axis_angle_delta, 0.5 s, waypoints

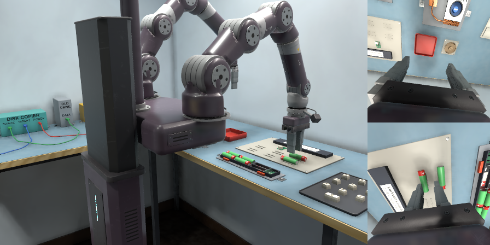R 489 -158 44, 0 1 -100, -100 -2 0, 29. L 503 235 236, 0 0 -100, 0 100 0, 94. Base. Camera -461 -868 431, 54 81 -24, 83 -56 -3

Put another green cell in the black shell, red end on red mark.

right position: 1.3 -0.6 -0.4; rotation: -0.94 0.24 0.23 0.4
left position: -0.1 0.1 0.0
base: 0.0 0.0 0.0
